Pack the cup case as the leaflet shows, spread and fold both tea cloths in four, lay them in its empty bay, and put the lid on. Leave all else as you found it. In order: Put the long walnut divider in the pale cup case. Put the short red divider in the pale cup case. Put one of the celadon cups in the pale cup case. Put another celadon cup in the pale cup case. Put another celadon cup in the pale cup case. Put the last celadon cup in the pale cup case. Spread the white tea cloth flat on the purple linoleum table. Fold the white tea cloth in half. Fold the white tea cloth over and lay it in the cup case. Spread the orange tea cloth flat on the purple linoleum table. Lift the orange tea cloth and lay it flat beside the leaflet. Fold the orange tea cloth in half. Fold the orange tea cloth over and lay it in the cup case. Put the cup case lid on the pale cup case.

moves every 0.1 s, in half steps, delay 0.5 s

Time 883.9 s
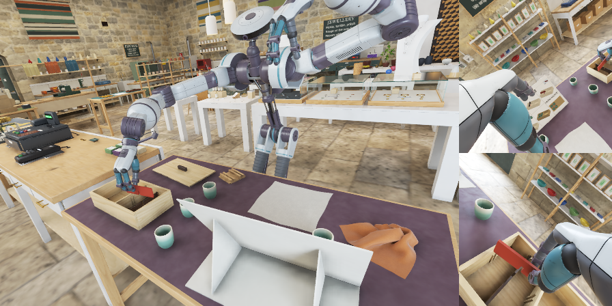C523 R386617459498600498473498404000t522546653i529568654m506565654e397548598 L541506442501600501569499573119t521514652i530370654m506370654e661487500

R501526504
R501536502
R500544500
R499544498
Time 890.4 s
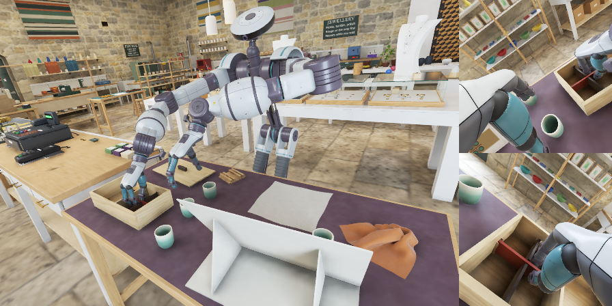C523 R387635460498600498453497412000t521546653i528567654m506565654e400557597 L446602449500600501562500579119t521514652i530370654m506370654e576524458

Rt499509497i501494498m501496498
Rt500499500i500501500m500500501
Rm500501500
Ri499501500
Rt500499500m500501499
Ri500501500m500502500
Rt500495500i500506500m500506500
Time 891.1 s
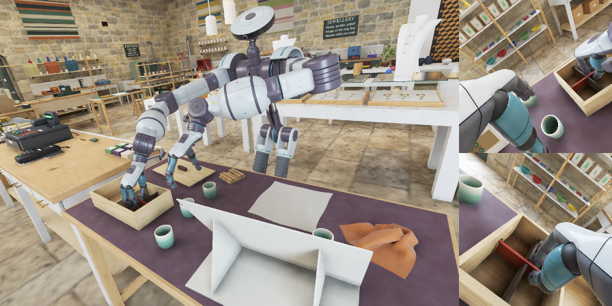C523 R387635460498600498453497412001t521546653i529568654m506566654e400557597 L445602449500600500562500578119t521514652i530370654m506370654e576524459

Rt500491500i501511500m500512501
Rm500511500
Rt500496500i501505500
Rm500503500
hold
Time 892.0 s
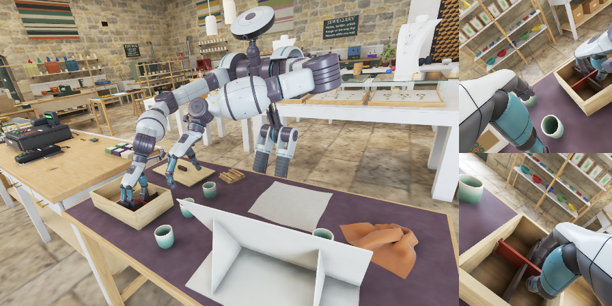C523 R387635460498600498453497412024t521535653i529580654m506579654e400557597 L445602449500600500562500578119t521514652i530370654m506370654e576524459

R499418527502508499500 L501560502t500490500i500510500m500511500
R495434559502518499500e469462552 L500528500t500490500i500510500m500511500
R491456588501524498500e464472574 Lt500489500i500511500m500511500
R491468602501528498500e464480582 Lt500489500i500510500m500511500
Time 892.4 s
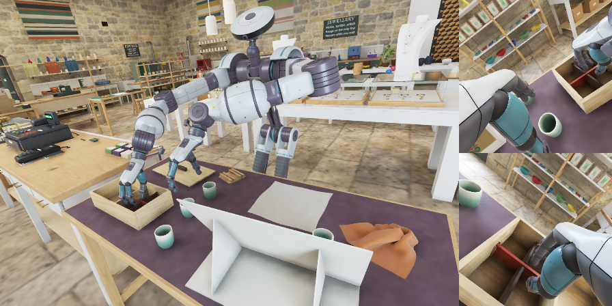C523 R387630460498600498453497412024t521535653i529580654m506580654e399555598 L445609449500600500562500578113t522509653i530376655m506375654e575526459

R492480606501530498500e467488584 L501500502t500488500i500511500m500511500
R494484605501530498500e471490583 Lt500489500i500511500m500511500
R491482604503528497500e477488581 Lt500490500i500511500m500511500
R491478604503528497500e480486578 Lt500491500i500511500m500511500
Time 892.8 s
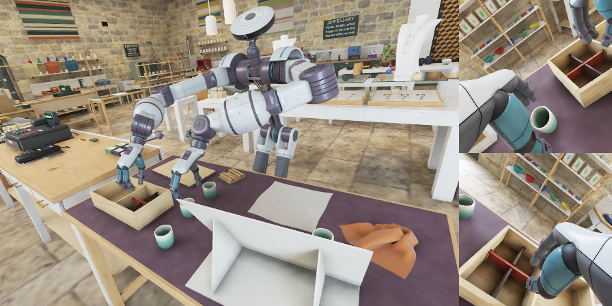C523 R386615468497600498446497416024t521536653i529580654m506580654e394547604 L445619448500600500562500578086t522496653i530389655m506389654e573531459

R492480606503530497500e484488577 Lt500491500i500511500m500511500
R492482608503530497500e486490576 L501502502t500491500i500506500m500511500
R492480606504530499500e490486575 Lt500491500i500506500m500505500
R492484606504528499500e491488575 Lt500501500i500502500m500501500
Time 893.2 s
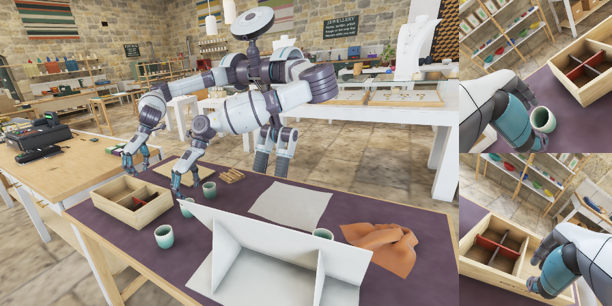C523 R385610489498600498430497428024t521536653i529580654m506580654e388544621 L445618449500600500562500578058t522482653i530403655m506403655e574531459

R494488578504522499500e496492553 Lt500494498i500509498m500503499
R497496540e499496525 Lt500499500i500502500m500502500
Lt500496500i500501500
Lt500500501i500499500
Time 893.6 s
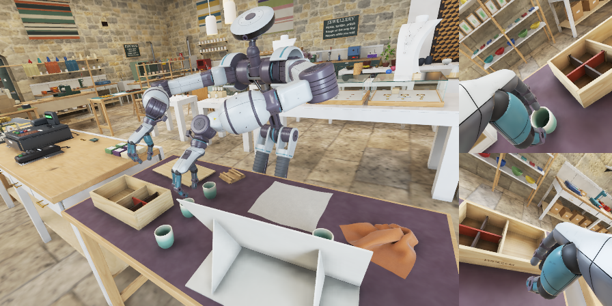C523 R384605511499600498417498444024t521536653i529580654m506580654e384542638 L445618449500600500562500578035t522471653i530414655m506416655e574531459

Lt501491498i500506498m500503499
Lt500499500i500499500m499500500
Li500498501m500499500
R499496502 L501498502t499503501
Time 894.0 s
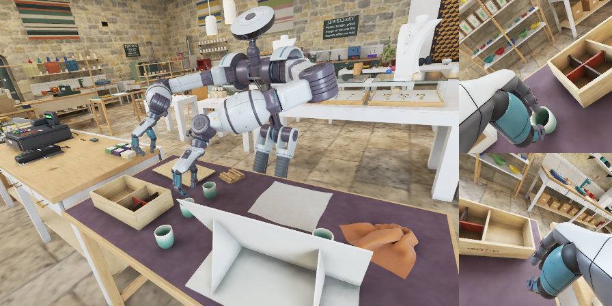C523 R383602524499600499411499455024t521536653i529580654m506580654e384540649 L445618449500600500562500578027t522467653i530420654m506419654e574531459

L500498500
hold
hold
hold
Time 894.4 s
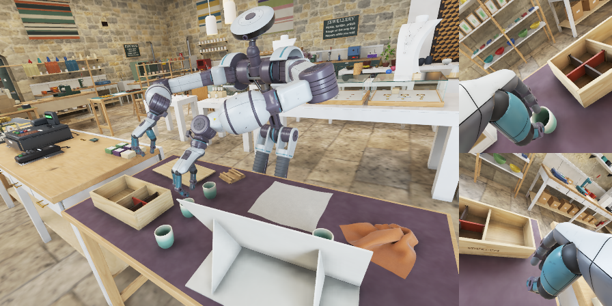C523 R383603524500600500411500455024t521536653i529580654m506580654e384540649 L445618449500600500562500578022t522463652i530421654m506420654e574531459

L500528500
L500552500
L500564500499498498500
R499500498 L499550498
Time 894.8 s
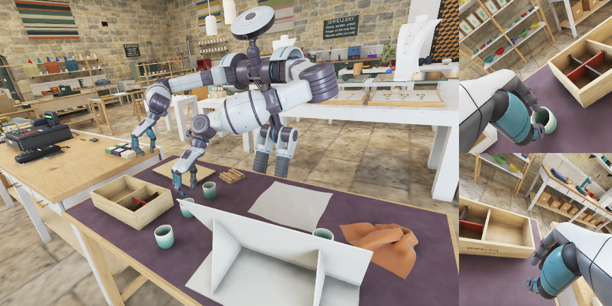C523 R383602524500600500411500455024t521536653i529580654m506580654e384540649 L445618449500600500562500578026t522465653i530419655m506418654e574531459

L500530500e492510500
hold
hold
Lt500498500i500502500m500501500
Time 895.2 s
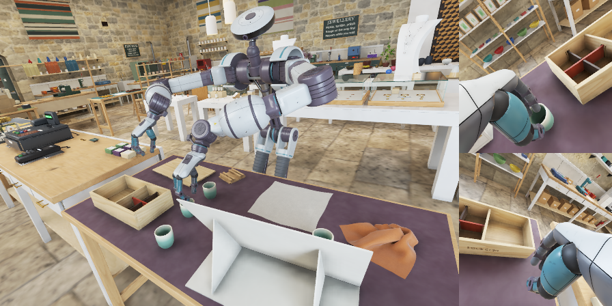C523 R383602524500600500411500455024t521536653i529580654m506580654e384540649 L445625449500600500562500578026t522465653i530419655m506418654e573534459

Lt500495500i500506500m500505500
hold
Lt500496500i500506500m500505500
Lt500496500i500506500m500505500
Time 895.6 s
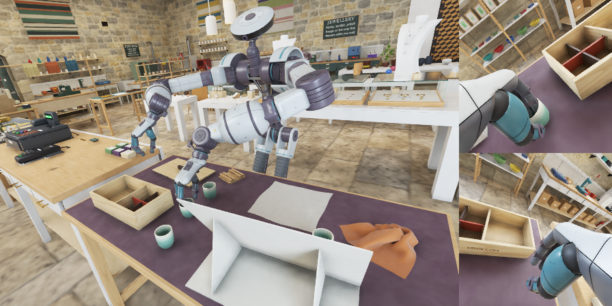C523 R383602524500600501411500455024t521536653i529580654m506580654e383540649 L445630449501600500562500579026t521465653i530419655m506418654e571537459

Lt500496500i500506500m500505500
Lt500496500i500506500m500505500
Lt500496500i500507500m500505500
Lt500501500m500505500
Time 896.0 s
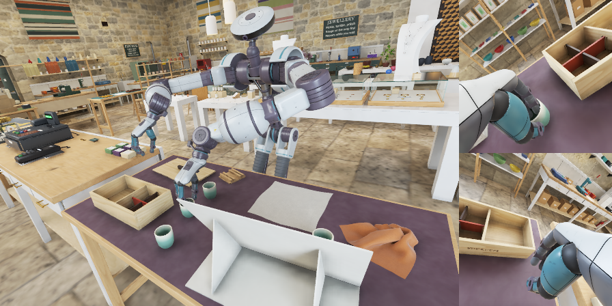C523 R383602524500600500411500455024t521536653i529580654m506580654e383540649 L445630449500600500562500579017t522461653i530424655m506423654e571537459

Li500502499m500505500
Lt500494498i500506498m500501499
Lt501481495i500511496m500502498
Lt503472490i499517493m500504496
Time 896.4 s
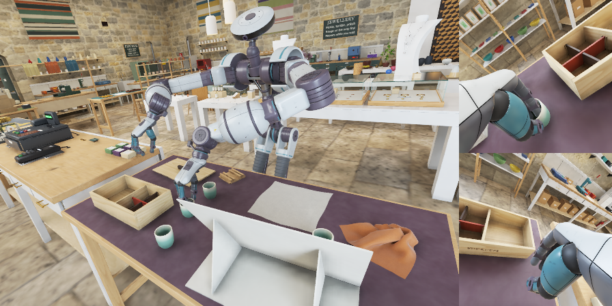C523 R383602524500600500411500455024t521536653i529580654m506580654e383540649 L445630449500600500562500579007t522457653i530430655m506429654e571537459

Lt503472489i499518492m500508496
Li499519492
hold
hold
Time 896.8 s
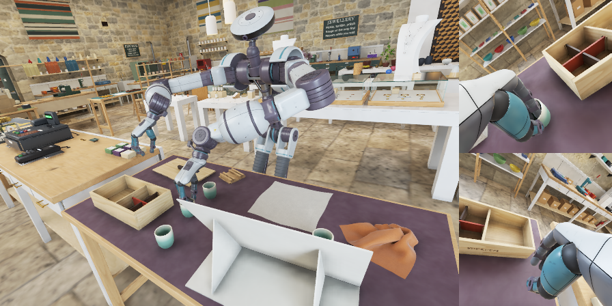C523 R383602524500600500411500455024t521536653i529580654m506580654e383540649 L445630449500600500562500579005t522458653i530434655m506432654e571537459

hold
hold
L500502500
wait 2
L498476501
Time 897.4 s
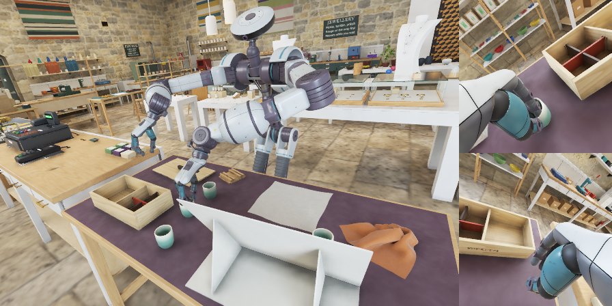C523 R383602524500600500411500455024t521536653i529580654m506580654e383540649 L445630449500600500562500579002t521455653i531434655m506431654e571537459

L496448499
L481414497e496458499
L466404499500498500500e477452500
L437408498e451456503
L418430497500496500500e427470507
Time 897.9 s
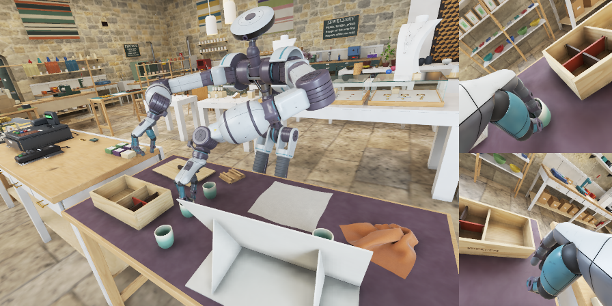C523 R383602524500600500411500455024t521536653i529580654m506580654e383540649 L445630449500600500562500579002t521455653i531434655m506431654e571537459

L397456493e404484514
L388480493500496500500e391496519
L385500496e385508525
L384500494498498501500e386512531
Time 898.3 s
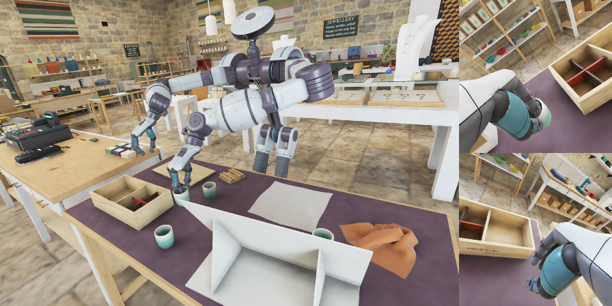C523 R383602524499600500411500455024t521536653i529580654m506580654e383540649 L441613448500600500561500579002t521455653i531434655m506431654e570530459

L384500494498496501500e386512539
L393504496e393516542
L431504496t504474490e433512529
Le476506511
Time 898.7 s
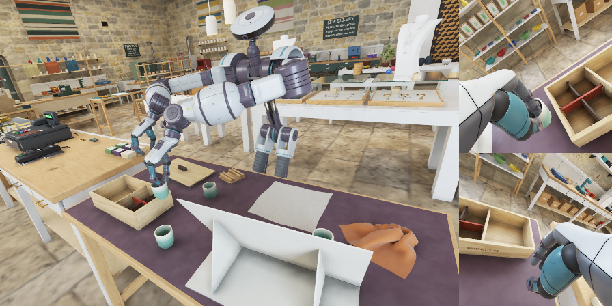C523 R383603524500600501411500455024t521536653i529580654m506580654e384540649 L420606448500600501559499581002t521455653i531434655m506431654e552526462

L501500496
hold
L502502499499500502500
hold
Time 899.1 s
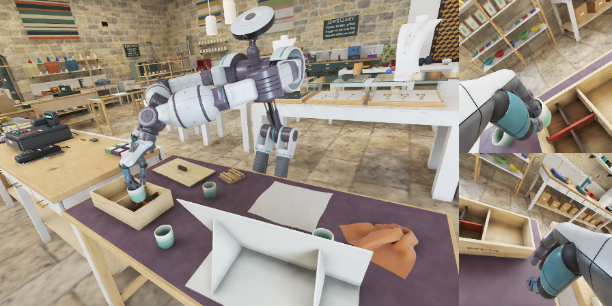C523 R383602524500600501411500455024t521536653i529580654m506580654e383540649 L397606447501600501558498582002t521455653i531434655m506431654e529529470

L501510502497500503500
L504524501496500507500
L506538500494500510500
L506544498
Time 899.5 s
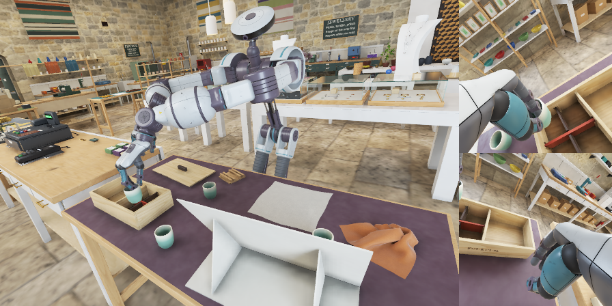C523 R383602524499600500411500454024t521536653i529580654m506580654e383540649 L397606447500600500558499582002t522455653i531434655m506431654e526529471

L500550500e495522504
L498558501e489524507
L499556502e489526507
L501548502t504474490i498520491m501509495e493526504
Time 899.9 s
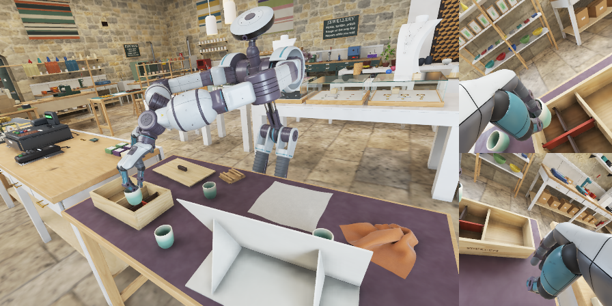C523 R383602524500600500411500455024t521536653i529580654m506580654e383540649 L396609447497600498558503582002t522455653i531434655m506431654e527531471

L502538499
L501528498
L502518499
L500508500
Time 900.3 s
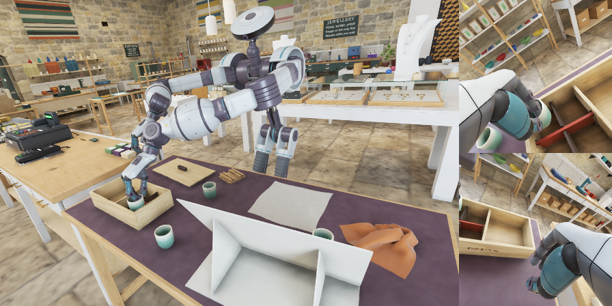C523 R383602524500600500411500455024t521536653i529580654m506580654e384540649 L396620447495600497557505582002t522455653i531434655m506431654e527536471

hold
hold
hold
Lt502486496i497510496m500505498
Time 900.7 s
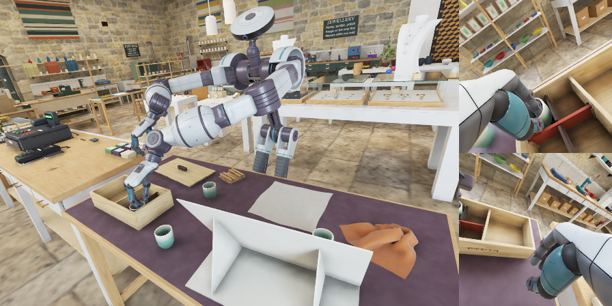C523 R383602524500600500411500455024t521536653i529580654m506580654e383540649 L397627447495600497558505582002t522455653i533435655m507431654e526541472

Lt500499500i500501500m500501500
L500500500t500501500i500499500m500499500
hold
Lt500501499i501500499m500499499
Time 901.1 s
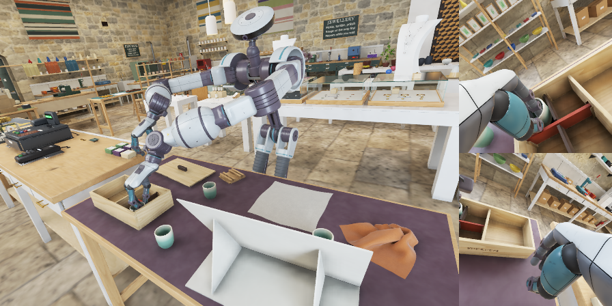C523 R383602524500600500411500455024t521536653i529580654m506580654e383540649 L397628447495600497557505582002t522455653i533435655m507431654e526541472

Li501499500m500498500
Lt500505500i501495500m500494500
Lt499507501i499489500m499492501
Lt499508501i499487499m499492500
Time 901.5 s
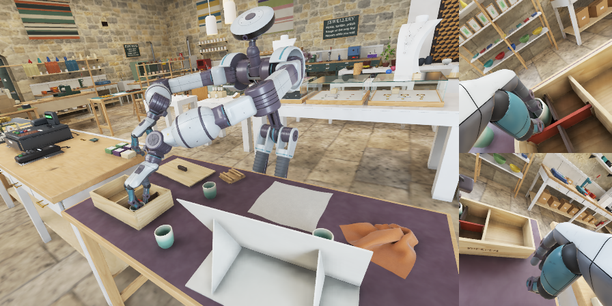C523 R383602524500600500411500455024t521536653i529580654m506580654e383540649 L397628447495600497557505582005t522457653i533433656m507430654e526541472

Lt499508501i497491498m498494500
L502486501t499508501i497499499
L502462501t499504501i498499500
L509440489t500493499i499503500m501502500e514464490
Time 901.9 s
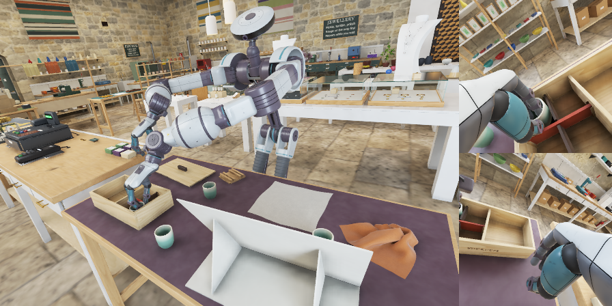C523 R383602524500600500411500455024t521536653i529580654m506580654e383540649 L397628447495600497557505582009t522457652i534430655m507427654e526542472

L526438472501502498500t501482496i500508498m501506499
L549456451t501486497i500507499m501505499
L567486434503502497500t500499500i500501500m500501500e560488475
L573502424503504497500t499512503i500493502m500496501e563494474
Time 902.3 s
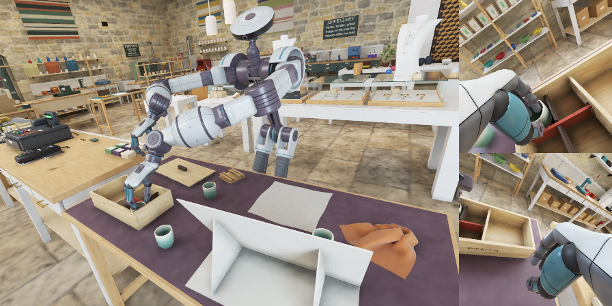C523 R383602524500600501411500455024t521536653i529580654m506580654e383540649 L397626447495600497557505582024t521464653i530421654m505419654e526541472

L573504420t499515503i500492502m500495501e560496477
L574508422501504498500e561500481
L574504424501504498500m500498500e560500484
L576506423503504497500e556502487
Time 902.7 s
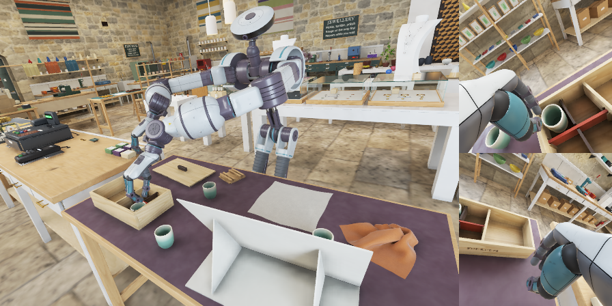C523 R383602524500600500411500455024t521536653i529580654m506580654e384540649 L403616440496600497558504581004t522450650i530427653m506424653e532535469

L576508423503502497500e553504488
L557502437501502498500e537500492
L529502469
hold
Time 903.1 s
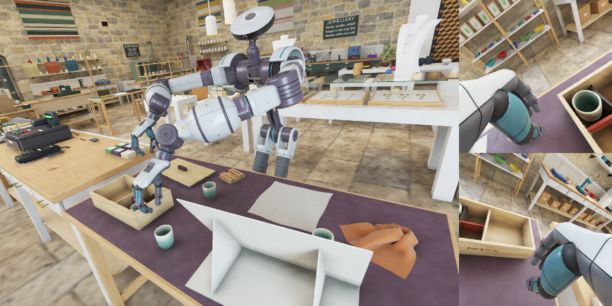C523 R383602524500600500411500455024t521536653i529580654m506580654e383540649 L418617424498600498561502580024t521464653i530419655m506419654e545534464

hold
L499500502
hold
hold
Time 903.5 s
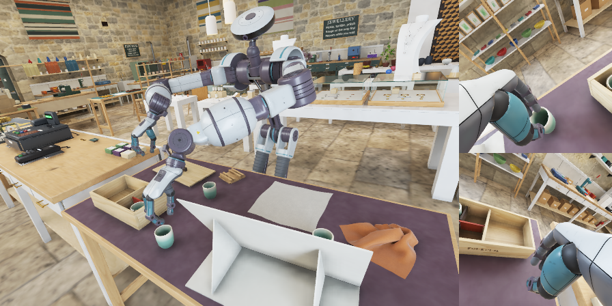C523 R383602524500600501411500455024t521536653i529580654m506580654e383540649 L431618410500600500562500578026t521465653i530419655m506419654e555534461

L501500498
hold
L500500500
hold
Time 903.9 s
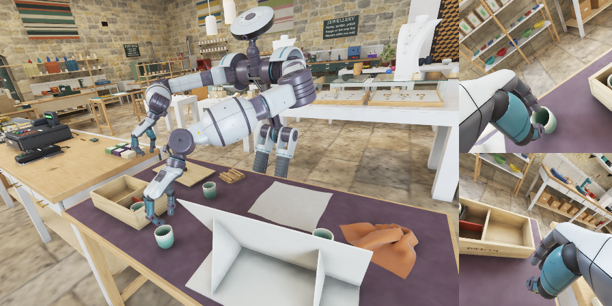C523 R383602524500600500411500455024t521536653i529580654m506580654e383540649 L431618410500600500562500578026t521465653i530419655m506419654e556534461

hold
L500528500
L501552502
L499562502
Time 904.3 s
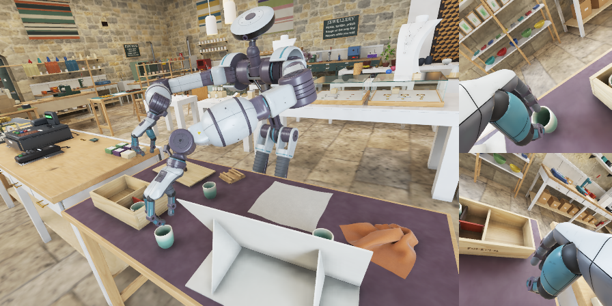C523 R383602524500600500411500455024t521536653i529580654m506580654e383540649 L432618410500600500562500578026t521465653i530419655m506419654e556534461

L498546499
L500526500e494508502
L502512501
hold
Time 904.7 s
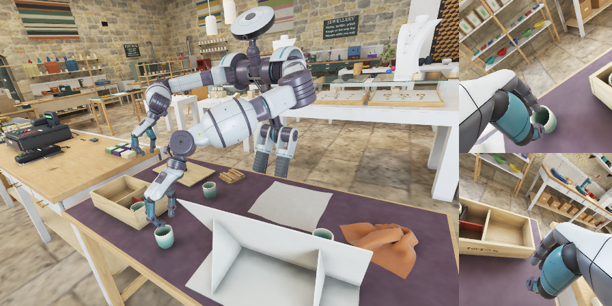C523 R383602524500600500411500455024t521536653i529580654m506580654e383540649 L432621410500600500562500578026t521465653i530419655m506419654e556535461

Lt500497500i500503500m500501500
Lt500494500i500506500m500504500
Lt500494500i500506500
Lt500495500i500506500m500504501
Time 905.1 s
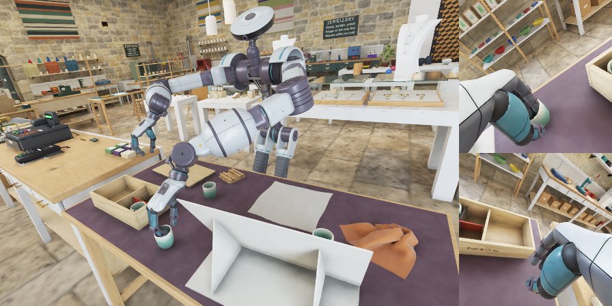C523 R383602524500600501411500455024t521536653i529580654m506580654e383540649 L431630410500600500562500578026t521465653i530419655m506419654e554540462

Lt500495500i500506500m500504501
Lt500495500i500506500m500505500
Lt500495500i500507500m500506500
Lt500501499i500502499m500506499
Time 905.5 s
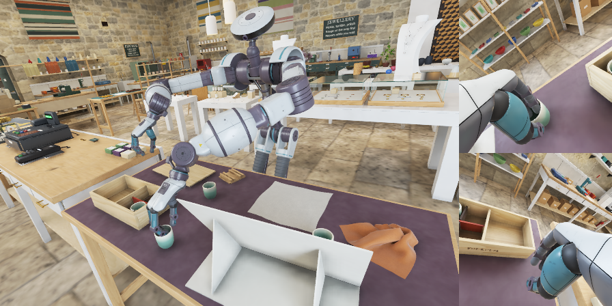C523 R383602524500600500411500455024t521536653i529580654m506580654e383540649 L431630410500600500562500578019t521461653i530423655m506421654e554540462

Lt501495498i500505498m500502499
Lt502484495i499510496m500503498
Lt503474491i499515494m500505497
Lm500506497
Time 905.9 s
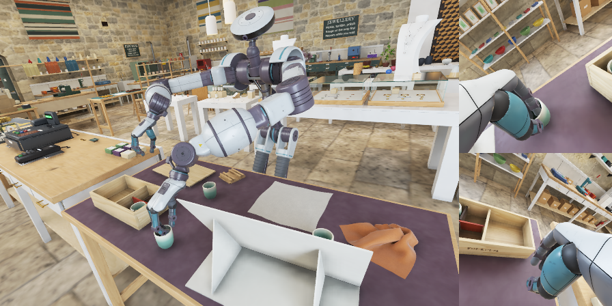C523 R383602524500600500411500455024t521536653i529580654m506580654e383540649 L432630410500600500562500578008t521456654i530429655m506427655e554540462

Lt502478492m500507497
Li500514494m500508496
hold
Lt502477491
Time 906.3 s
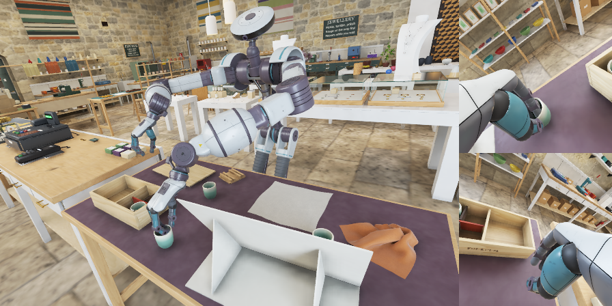C523 R383602524500600500411500455024t521536653i529580654m506580654e383540649 L431630410500600500562500578004t522455653i530432654m506428654e554540462

hold
hold
Lt502476491i499515494
L498500501
Lt502475490m501509496
Li500516493
L500500500
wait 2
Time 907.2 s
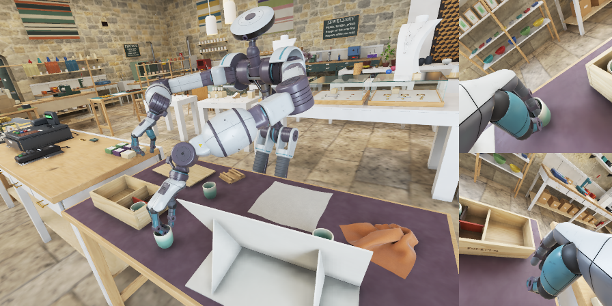C523 R383602524500600500411500455024t521536653i529580654m506580654e383540649 L431630410500600500562500578003t521454653i529433654m506428654e554540462

L500476500
L495452504
L480428518
L461424538500498500500e482460503
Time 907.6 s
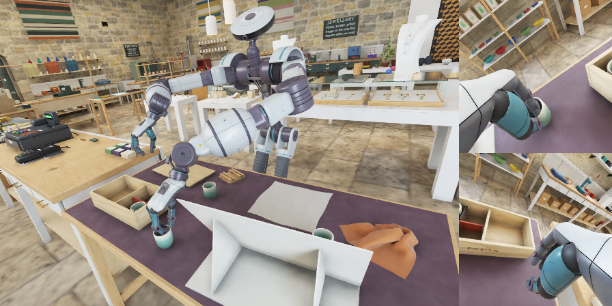C523 R383602524500600500411500455024t521536653i529580654m506580654e383540649 L431630410500600500562500578002t521453653i529433654m507428654e554540462

L445424550e466458505
L437432557500498500500e457462510
L430448563e447476512
L424458564500498500500e438480517
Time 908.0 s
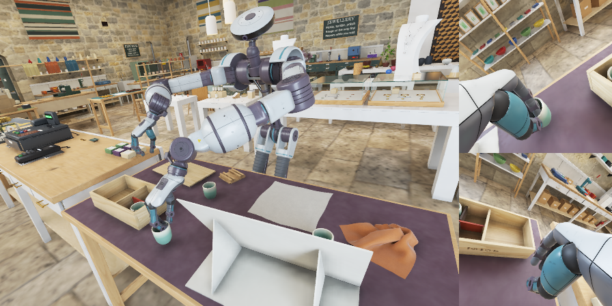C523 R383602524500600500411500455024t521536653i529580654m506580654e383540649 L431624410500600500562500578002t521453653i529433654m507428654e555538461

L424480571e429492520
L422492571500498500500e428498524
L418496572500498500500e425500529
L419498574500498500500e422502532
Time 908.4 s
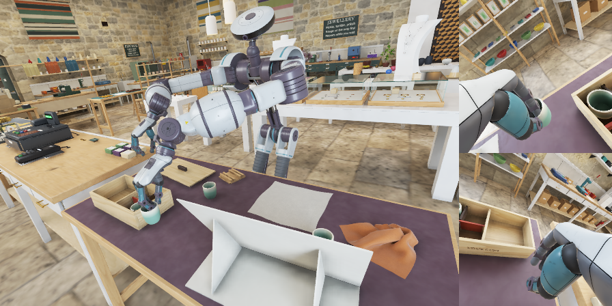C523 R383602524500600501411500455024t521536653i529580654m506580654e384540649 L420610421500600500561500579002t521453653i529433654m507428654e549531462

L421502574498496501500e421502536
L421502574e422504540
L420500572498498501500e421506544
L427506568e423508544
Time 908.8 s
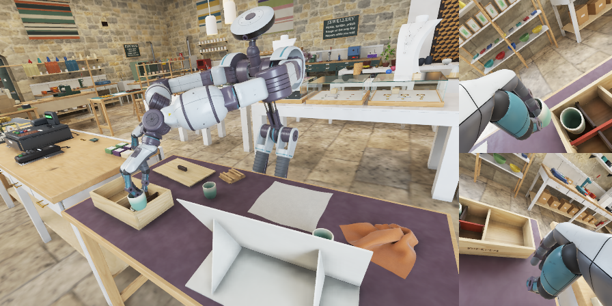C523 R383602524500600501411500455024t521536653i529580654m506580654e383540649 L404605435500600500560500580002t521453653i529433654m507428654e536528467

L452506544500498500500
hold
hold
hold
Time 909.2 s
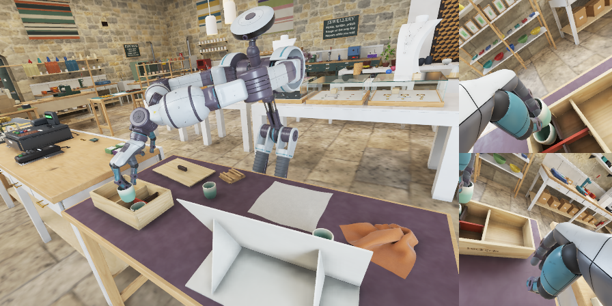C523 R383602524500600500411500455024t521536653i529580654m506580654e384540649 L388605451500600500558500581002t521453653i529433654m507428654e520529474

hold
hold
L502522501499502502500
L508544500
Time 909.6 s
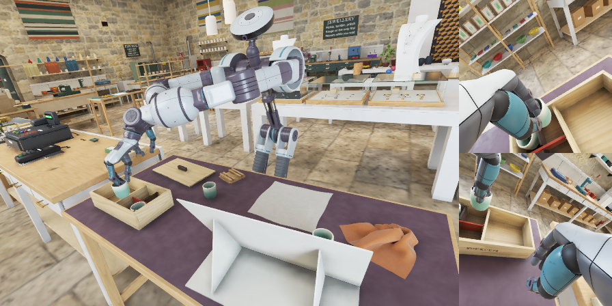C523 R382602524500600500411500455024t521536653i529580654m506580654e383540649 L380606458500600500557500582002t521453653i529433654m507428654e510530481

L510564499
L504562499
L501566502e494530508
L499562502e492528508
